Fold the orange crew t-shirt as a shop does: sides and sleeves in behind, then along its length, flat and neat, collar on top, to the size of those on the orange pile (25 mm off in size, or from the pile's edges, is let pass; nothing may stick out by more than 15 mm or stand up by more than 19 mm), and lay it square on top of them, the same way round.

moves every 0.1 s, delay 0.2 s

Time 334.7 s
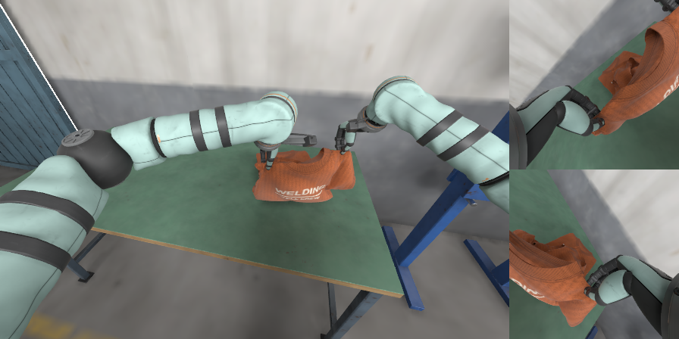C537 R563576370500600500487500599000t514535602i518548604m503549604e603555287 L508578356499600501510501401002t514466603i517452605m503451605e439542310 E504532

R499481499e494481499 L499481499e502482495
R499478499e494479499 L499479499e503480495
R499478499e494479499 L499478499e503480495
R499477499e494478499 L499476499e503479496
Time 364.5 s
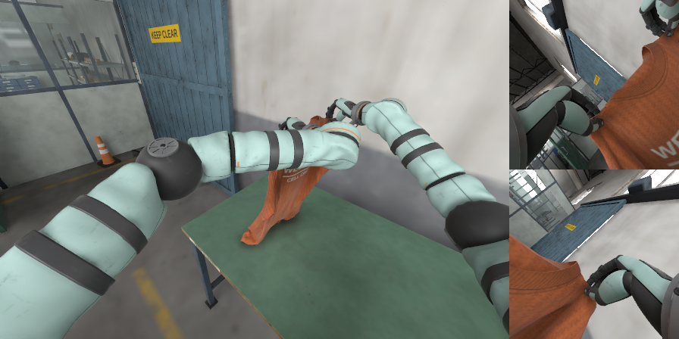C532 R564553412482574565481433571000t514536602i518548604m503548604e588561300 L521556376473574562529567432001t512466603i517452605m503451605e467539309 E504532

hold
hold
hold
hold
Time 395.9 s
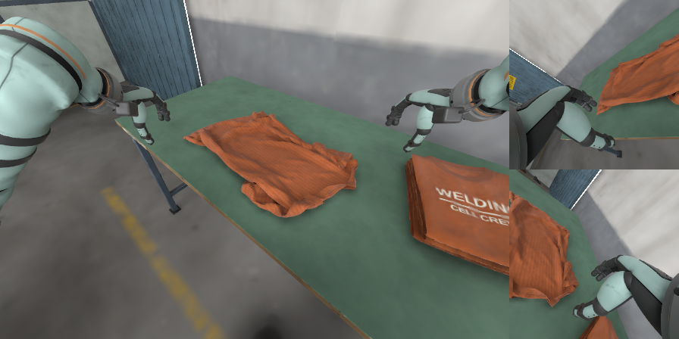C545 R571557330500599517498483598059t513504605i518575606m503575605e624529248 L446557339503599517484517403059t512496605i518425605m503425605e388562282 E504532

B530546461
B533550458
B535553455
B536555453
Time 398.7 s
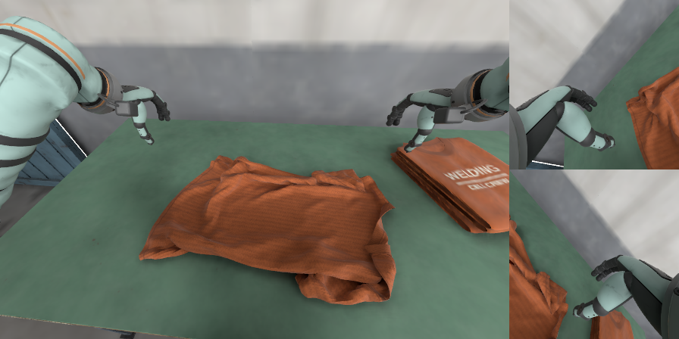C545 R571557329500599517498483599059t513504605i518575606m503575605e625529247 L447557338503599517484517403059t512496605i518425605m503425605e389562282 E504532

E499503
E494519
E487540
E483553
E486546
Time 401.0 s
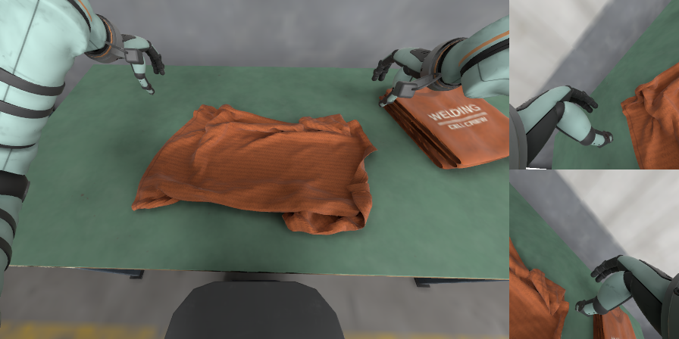C558 R565566337501595530501470595051t513509605i517572605m503572605e625529257 L444569352501599512489512401047t513489605i518431605m503429605e396570283 E500545

R503525499504503499500t500499500i500501500 L510530527t500499500i500501500m500502500
R503525499503503499500i500499500 L509530527500500500500t500496500i500503500m500501500
R503525498503503500500t500501500m500499500 L509530527499500500500t500499500i500502500m500502500
R502524499504503500500t500502500i500497500 L510529527499501500500t500497500i500503500
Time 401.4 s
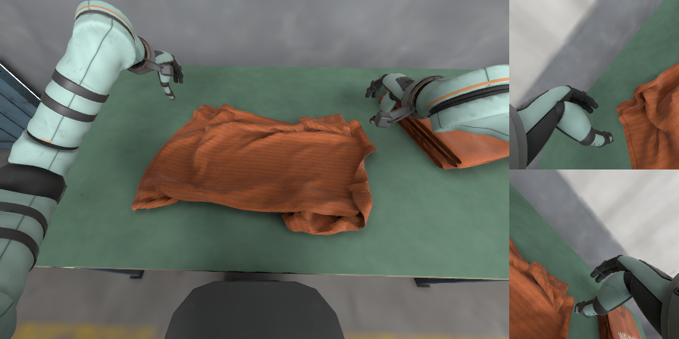C558 R567578337503594535504465594051t513508605i518571606m503571605e626535258 L449582365501600509489509401046t513490605i518431605m503431605e404576286 E500545

R502523499504503500500t500501500i500498500m500498500 L510528526t500492499i500506500m500504500
R503522499504503500500t500501500 L508526524500500501500t500499500i500501500m500501500
R502521499504503500500t500507499i500495499m500497499e499514505 L508524522499500501500t500494499i500504499m500503499
R502519498504503500500t500500499i500499500m500499500e498513505 L507521521499501500500t500502500i500498500m500501500
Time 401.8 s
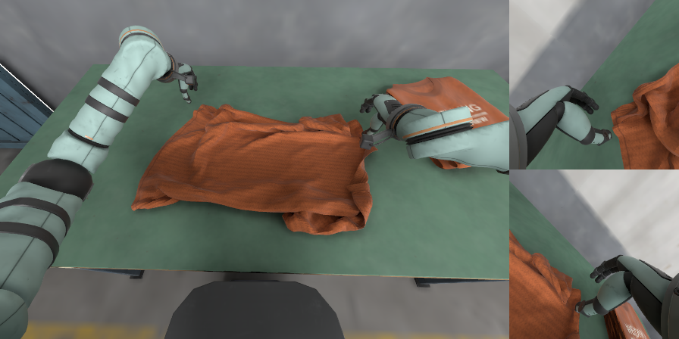C558 R568589337505592540509460591048t513509605i517569606m503569605e626541259 L453596376501600507488507401037t513485604i518436605m503433605e413577290 E500545

R502517498504503499500t500506500i500496500m500497500 L506519518t500501500i500499500m500502500
R501514499504503499500t500499500i500501500m500499500 L505515515500500500500i500499500
R500511499504503500500m501500500 L504512512500500500500t500500501i500501500m500502500
R500506499504503500500t500499500m501500500 L503508508499501500500t500496500i500503500m500501500
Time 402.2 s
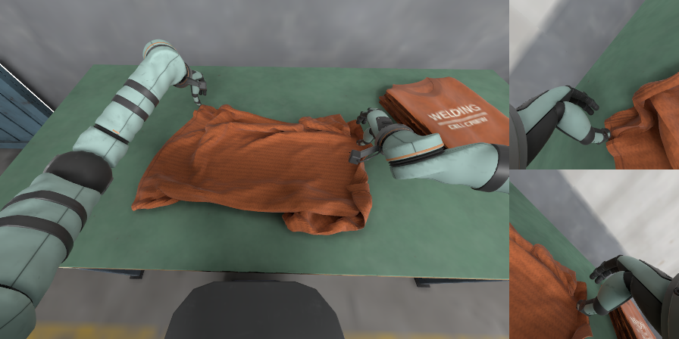C558 R569598338508589546513454588041t513513605i517566605m503567605e625547260 L456606385500600504486504401038t513486604i518435605m503435605e422576293 E500545

R500503498504502500500 L501503505t500499500i500501500
Rm500499500 L500500501
R499499499 L499499499
hold
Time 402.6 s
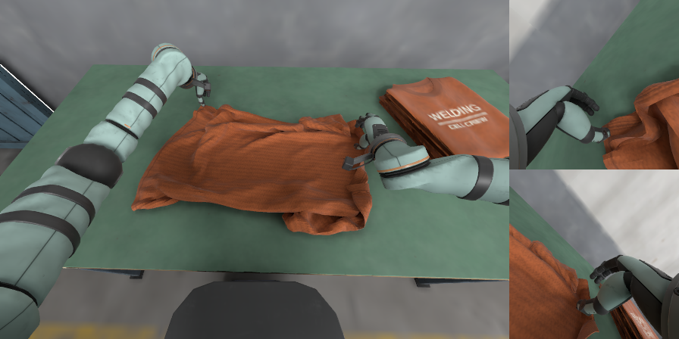C558 R569599337508587549515450585042t513512604i517567605m504567605e625551261 L457608388500600503486503401035t513484605i518437605m503436605e425574295 E500545

hold
hold
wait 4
R499500499502500499500
R499502500503500499500i500499500 L499498499499500500500t500499500
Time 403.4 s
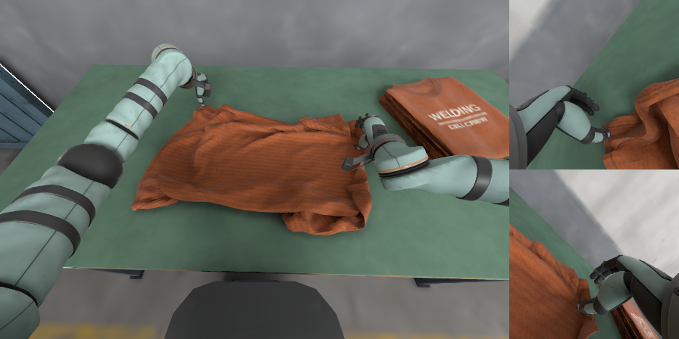C558 R569599338508587549515450585042t513512604i517567605m504566605e625551261 L457608388500600504486504401036t513485605i518437605m503436605e425574295 E500545

R499504501504500500500 L499499499t500500499m500501500
R499505502504499500500 Lt500500499
R499507504504499499500 L500500498t500501500
R499508505504500499500t500501500 L500500499t500500501
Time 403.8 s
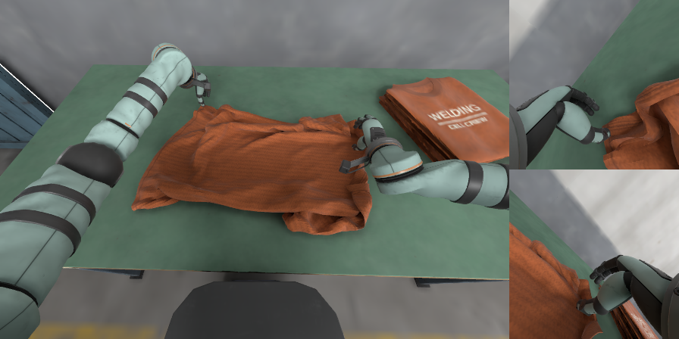C558 R569602339509584554514446583042t513512604i517566605m504566605e625554261 L457608388500600503486503401035t513484604i518437605m503436605e426574295 E500545

R499508506504500499500 L500501499t500496500i500503500m500501500
R499508506504499499500 L500501499499500500500t500499500i500501500
R498507506504499499500 L500501499
R498506505504499499500 L500501499
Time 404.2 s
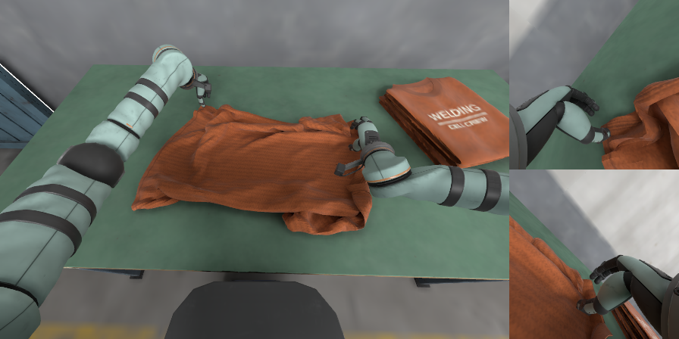C558 R569606342510580559512440579041t513513605i517566605m504566605e623559262 L457610388500600502486502401033t513483604i518438605m503437605e426574295 E500545

R499505505504499500500 L499501499
R499502506503499500500 L499501499t500499500
R499500507e496501506 L500501499t500500501
R500499507501500500500e496499507 L500501499499500500500t500500501
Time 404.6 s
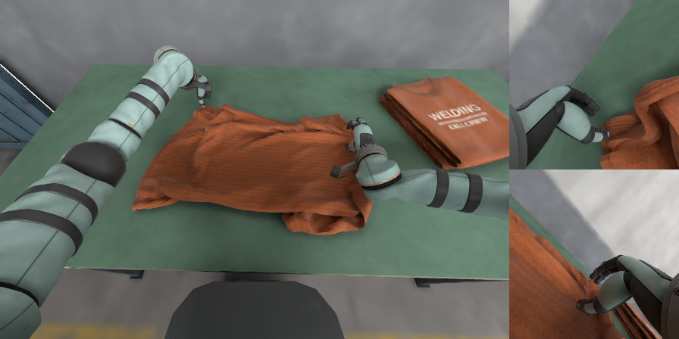C558 R569609345509577563511436576041t513513605i517566605m504566605e622562263 L457611389500600502486502401033t513483604i518438605m503438605e427574296 E500545

R500498508 L500501499t500501500
R500498508 L500501499t500500499
R501498508 L499500499
R501498508 L499500499
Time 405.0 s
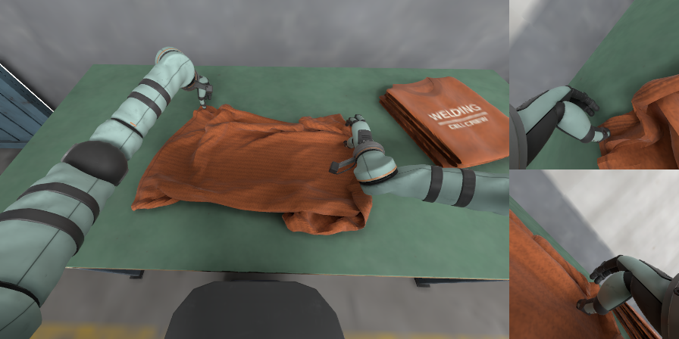C558 R569609349509577564511436576041t513513605i517566605m504566605e621561265 L457612389500600501486501401034t513484605i518438605m503438605e428573296 E500545

R501498508 L499500499
R500498506 L500500499499500500500t500501500m500499500
R500498504 Lt500496500i500503500m500501500
R500498502 L500499498t500499500i500501500
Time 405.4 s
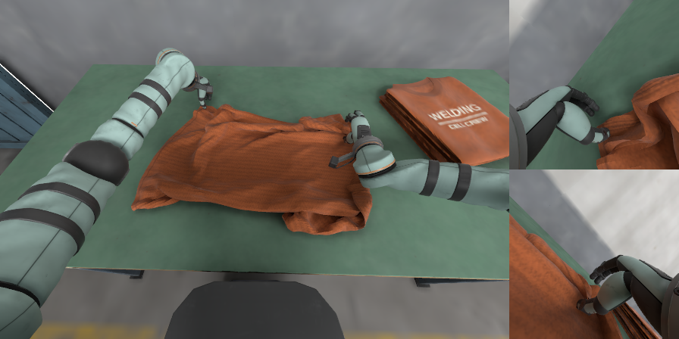C558 R569609352509577564511436576041t513513605i517566605m504566605e620562267 L457613389500600500486500401034t513484604i518438605m503438605e429573296 E500545

Lt500495500i500503500m500502500
Lt500501500i500499500m500500501
hold
hold
hold
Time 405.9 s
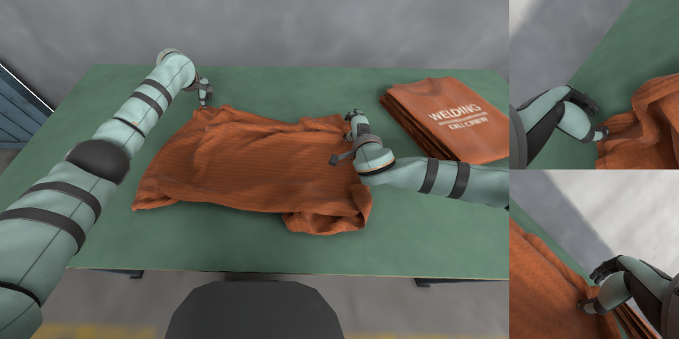C558 R570609353509577564511436576041t513513605i517566605m504566605e620562267 L457613389500600500486500401032t513482604i518439605m503438606e429573296 E500545

L499501498m500500499
L499504498
L500504498
L500503498
L499504498t500501501
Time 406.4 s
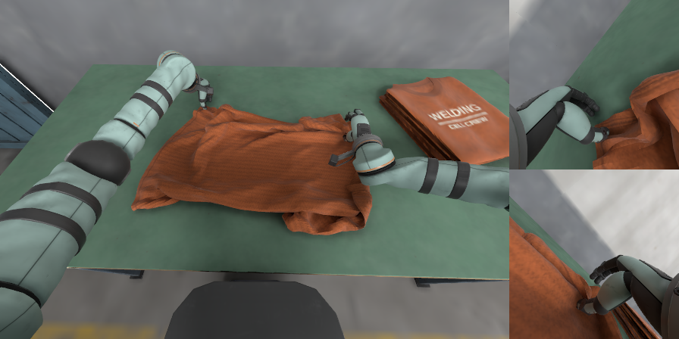C558 R570608353509577564511436576041t513513605i517566605m504566605e620562267 L457614389500600500486500401032t512482604i518438605m503438605e429573296 E500545

Lt501501501
L499503499
Lt501502501
L499503499
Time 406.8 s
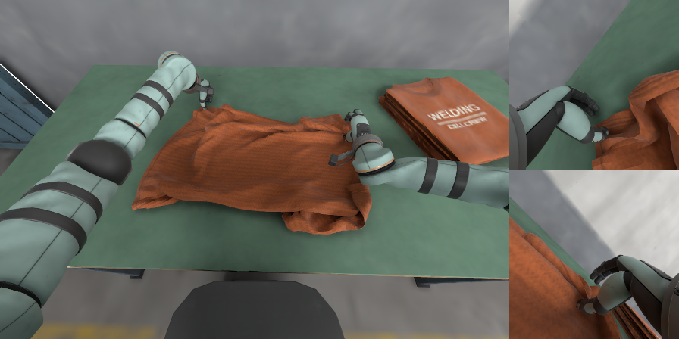C558 R570609354509577564511436576041t513513605i517566605m504566605e619562268 L457614390500600499486499401031t512482604i518438605m503438605e430573297 E500545

Lt502502501
L499502498
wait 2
Rt500502500i500498500m500497500 Lt501500500i500502500m500502500
Rt500505500i500497500m500499500 Lt501495499i500503500m500501500
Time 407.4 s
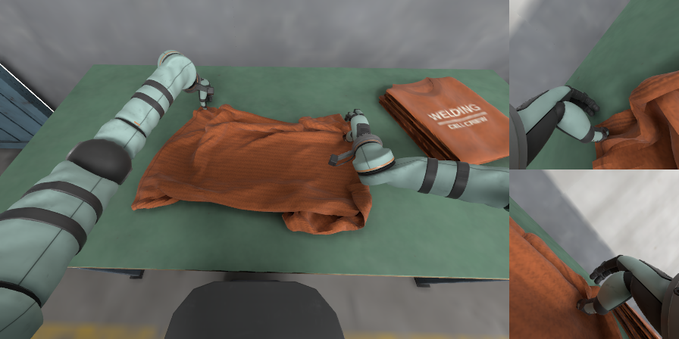C558 R570609354509577564511436576039t513513605i517565605m504565605e619562268 L457614389500600499486499401031t512482605i518439605m503439605e430573297 E500545

Rt500502500i500498500m500498500 Lt501499500i500501500m500501500
Rt500505499i500497500
Rt500510498i500494499m500496499 Lt501499500i500501500m500502500
Rt500501500i500499500m499500500 L499502498t501496500i500503500m500501500
Rt500505500i500497500m500498500 Lt501499500i500501500m500502500
Rt500495501i500502501 Lt501495499i500503499m500501500
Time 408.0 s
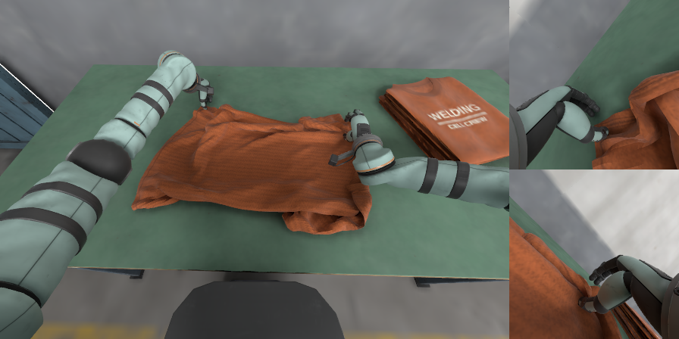C558 R570609354509577564511436576029t513521604i517561605m504563605e619562268 L457614389500600499486499401028t512481604i518440605m503440605e429573297 E500545

Rt500498500i500499500m500497500 Lt501490498i500506499m500503500
Rt500501500i500499500m500499500 Lt501500500i499500500m500499500
Rt500499500i500499500m500499500 L499502498t501496500i500502500m500501500
Lt500504501i500498500m500499500
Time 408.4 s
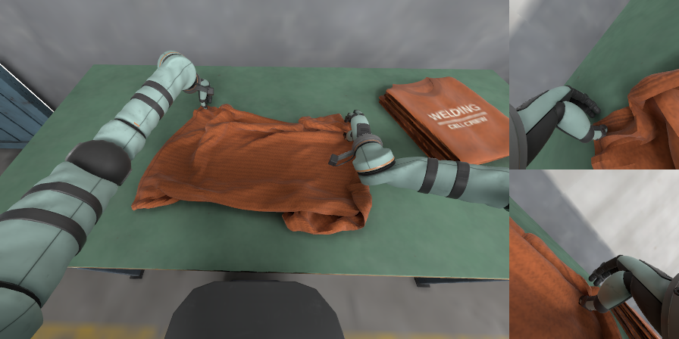C558 R570609354509577564511436576029t513519604i517560605m504561605e619562268 L457614389500600499486499401019t512476603i518445604m503442605e429573297 E500545

Lt501498500i500503500m500502500
Lt501492498i500506498m500504499
Rt500501500i500499500 Lt500503501i500498500m500499500
Rt500506499i500496499m500499500 Lt501498500i500501500m500501500
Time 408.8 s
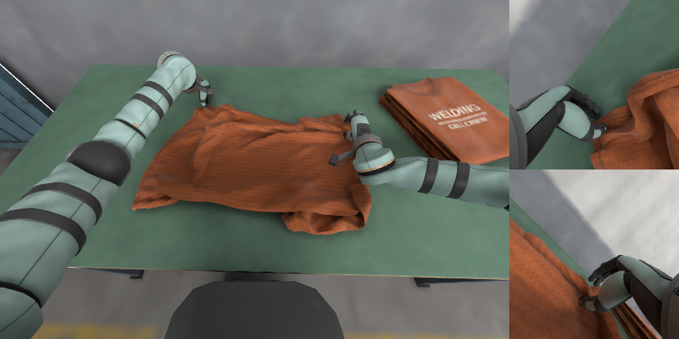C558 R570609353509577564511436576030t513518604i517560605m504561605e619562267 L457614389500600500486500401014t513473603i518448604m503444604e429573296 E500545

Rt500502500i500498500m500498500 L499501498t500505502i500496502m500500501
Rt500503500i500497500m500499500 Lt500500501i500501500m500501500
Rt501508498i500494499m500497499 Lt501493499i500505499m500504500
Rt500501500i500499500m499500500 Lt500505501i500499500m500500501
Rt500505499i500497499m500498500 Lt500503501i500499500m500500501
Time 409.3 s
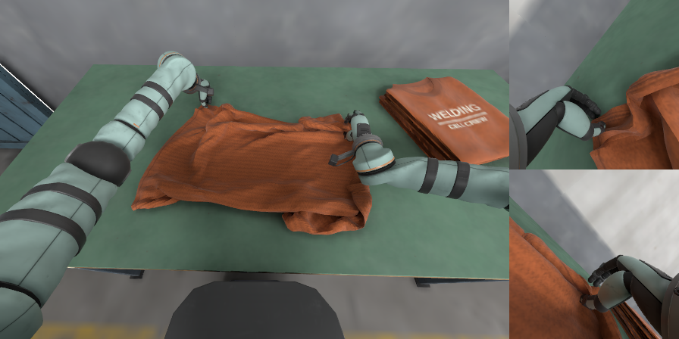C558 R570609353509577564511436576024t513522604i517557605m504559605e619562267 L457614389500600500486500401015t513472603i518446605m503444605e429574296 E500545

R499498499t499496501i500502501m500501501 L499501498t500506502i500497501m500501500
Rt500503500i500497500m500499500 Lt500506502m500501500
Rt501509498i500494499m500497499 Lt500507502
Rt500498501i500502500m500498500 Lt500508502
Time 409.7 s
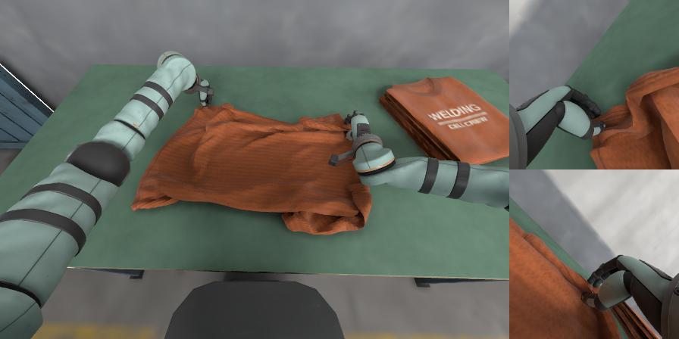C558 R569608353509577564511436576018t513525604i517554605m503558605e620562267 L457614389500600500486500401014t513472604i518445605m503446605e429574296 E500545

R499499499t499496501i500502501m500501501 Lt500506502
Rt499495502i500502501m500502501 Lt500501501i500501500m500501500
Rt500505499i500496499m500499500 Lt500494498i500505499m500503499
Rt501512497i500491498m500496499 L499503497t500501500i500502500m500501500
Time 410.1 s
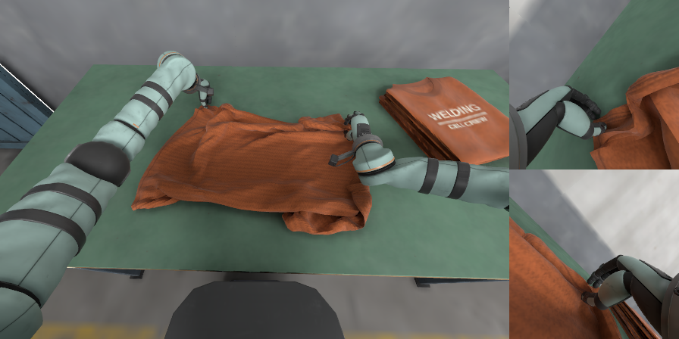C558 R569609353509577564511436576019t513524604i517554605m503558605e619562267 L457614389500600500486500401015t513473604i518446605m503446605e429574296 E500545

Rt500501500i501500500m500499500 Lt500501500i500500501
R500498499i500503501m500499500 Lt500502500i500499500
Rt500501500i500501500m500499500 L499502498t501496499i500504499m500502499
Rt501509497i499494498m500497499 Lt501489497i500508497m500504498
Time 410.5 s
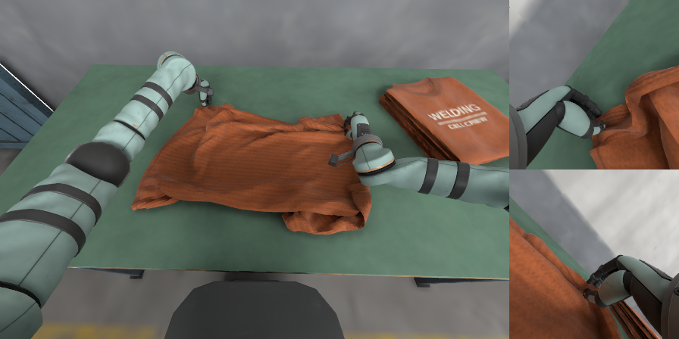C558 R570608353509577564511436576014t513528604i518552605m503556605e620562267 L457614388500600500486500401011t513471603i518447605m503447605e429574296 E500545

Rt501513496i500491498m500496499 Lt502487496i500509497m500505498
Rt501508497i500494498
Rt501508497i500494498m500497499 Li499505498m500503499
Rt501509497i499493497m500497499 L499500498t501493498
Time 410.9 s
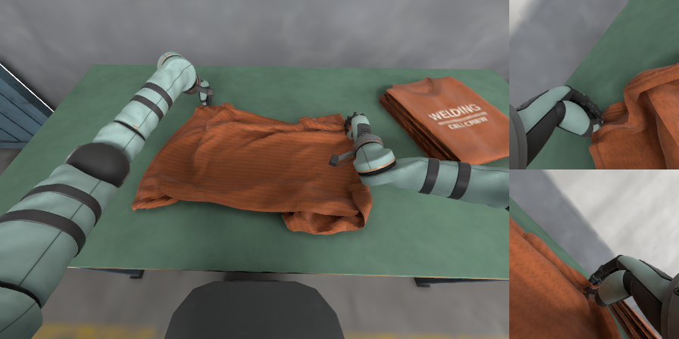C558 R570608353509577564511436576002t514535602i518548604m503551604e620562267 L457615388500600500486500401000t513464602i517453604m503453603e428574296 E500545

hold
L499500497i500506498m500501500
R499498498m500498500 Lt501493497m500502500
Rt501509497i500492498 Lt501493497i500507498
hold
Ri500491497m500498499
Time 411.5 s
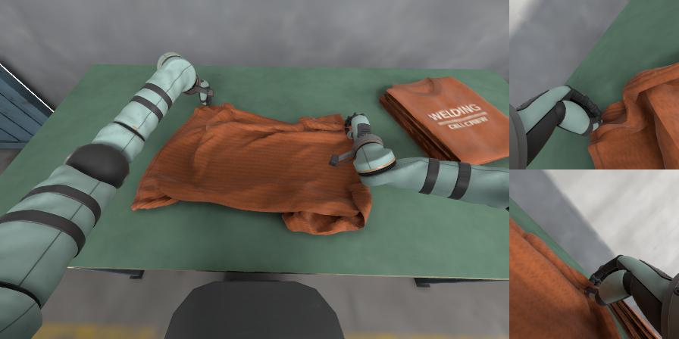C558 R570608353509577564511436576002t513535602i517549604m503550604e620562267 L457615388500600500486500401000t513463602i518452604m503453603e428575295 E500545

Rt501510496i500490497m500497499 L499500497t501492497m500502499
Li499507497
hold
Rt501511495 Lm501503499
Ri499490496
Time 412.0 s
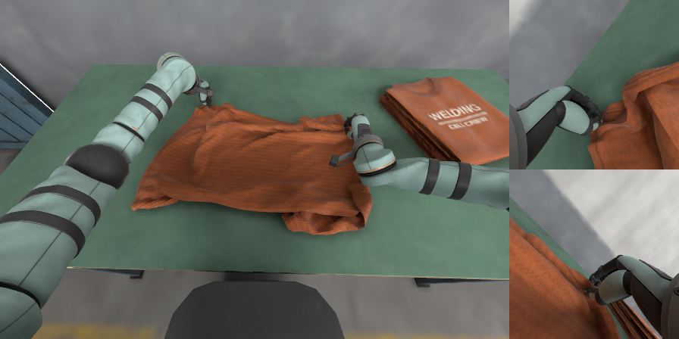C558 R570608353509577564511436576001t514535603i518548605m503549604e620562267 L458614388500600500486500401000t513463602i517452604m504453604e428575295 E500545

Rm500497499
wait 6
R498498500
hold
hold
hold
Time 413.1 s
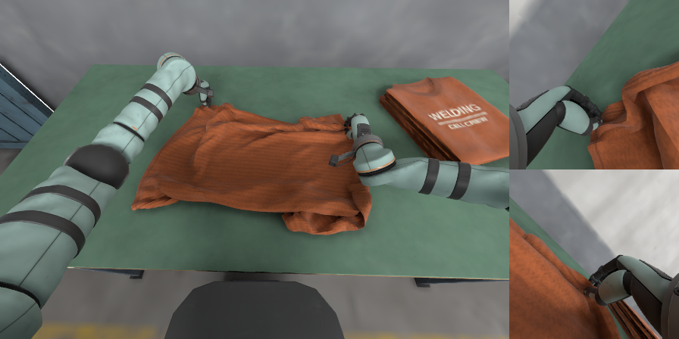C558 R569608353509577564511436576001t514535603i517548605m503548604e620562267 L458615388500600500486500401000t513463602i517452604m504453604e428575295 E500545

R499496499499500500500 L498499498501500500500
R499494500498500500500 L498497498502500500500
R499490501498500500500 L497493498502500499500
R498486501498500500500 L497490498502500499500
R498485501498500500500 L497488498503499500500
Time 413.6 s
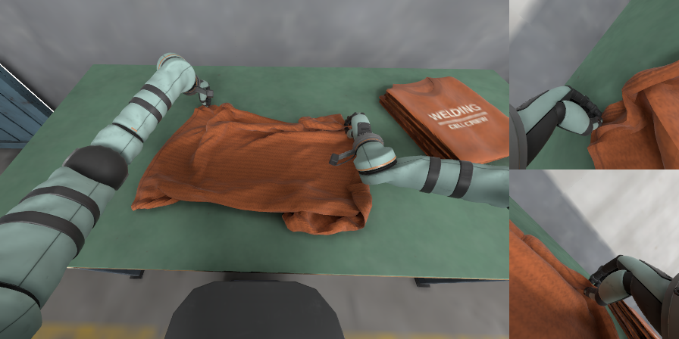C558 R569607353509578562511437577001t514535603i517548605m503548604e620560267 L457614387500600502486502401000t513463602i517452604m504453604e426576294 E500545

R498484502498500500500 L497487498503499500500
R498483503498500500500e498488505 L497487498502500499500
R497484503498500500500 L496488499502500499500
R497485503497500501500 L495489499503500500500
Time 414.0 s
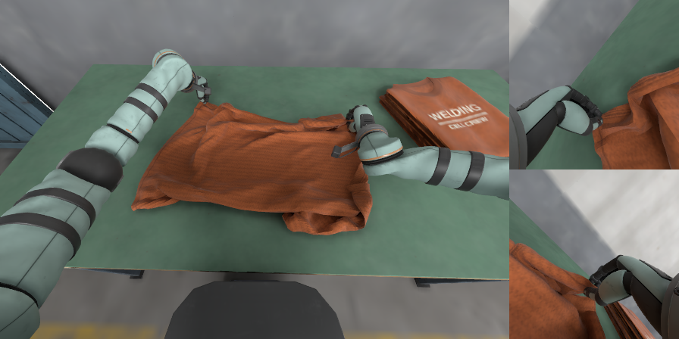C558 R569601354509580560511440579001t514535603i517548605m503548604e620555268 L456609387501600505487505401000t513463602i517452604m504453604e424576294 E500545

R497486504 L495490498503499500500
R496486507498500500500 L493490498503499500500
R495485509498501500500 L491490499503499500500
R495484510498501500500 L490490499503498499500
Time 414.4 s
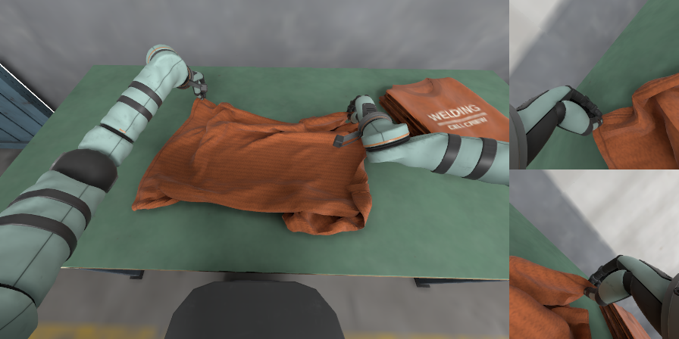C558 R567595357508582556512443581001t514535603i517548605m503548604e619552270 L454605388501599510487510401000t513463602i517452604m504453604e421576293 E500545

R495484510498501500500 L489490499503498499500
R494484511498500501500 L488490499
R494484513498500501500 L488490499502499500500
R493485514498501500500 L487491500503498500500
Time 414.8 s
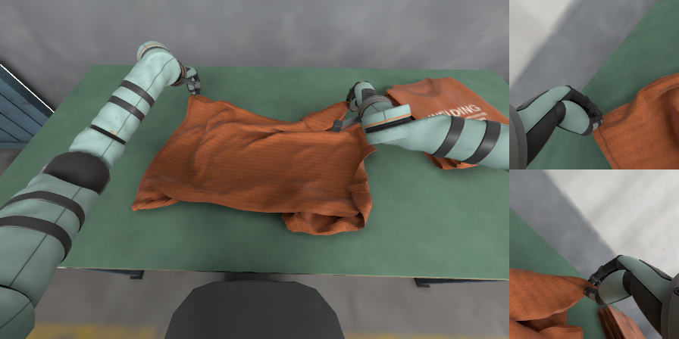C558 R565589361509584554513445583001t514534603i517548605m503548604e617550273 L450602388501599514490514401000t513463602i517452604m504453604e417576292 E500545

R492486514498501500500e488493514 L486491500503498500500
R493487514498500500500 L486491499503499499500
R493487514498500500500 L485492499503499499500
R493489514498501501500 L486493499503499500500
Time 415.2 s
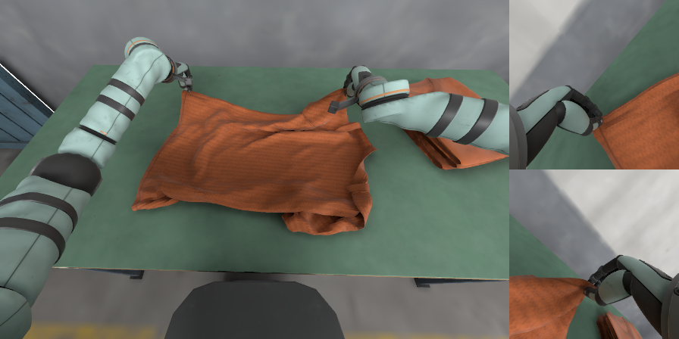C558 R563584368509586551514448585001t514534603i517548605m503548604e612547278 L444598388501598517492518402000t513463602i517452604m504453604e414576290 E500545

R493491515498501501500 L487493499503499500500
R493493514498501500500 L487494500503498500500
R493495513498500500500 L487495500503498500500
R493496513499500500500 L488495500503499500500
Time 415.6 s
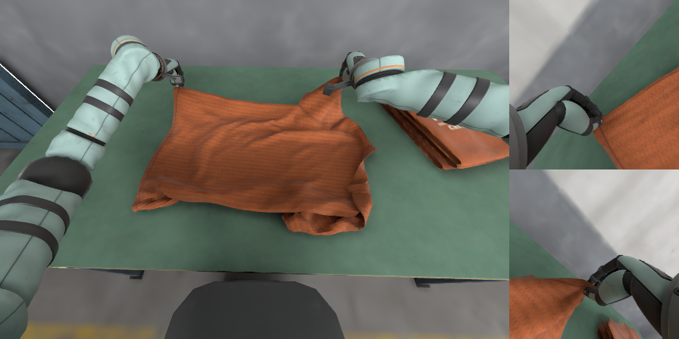C558 R560580375508588547515452586001t514534603i517547605m503548604e607546283 L438596389502598522494522403000t513463602i517452604m504453604e410576289 E500545

R492498514499500500500 L487496500502499500500
R491498515 L486496501502499500500
R490498516499500500500 L486496502502499500500
R490498516 L486497502
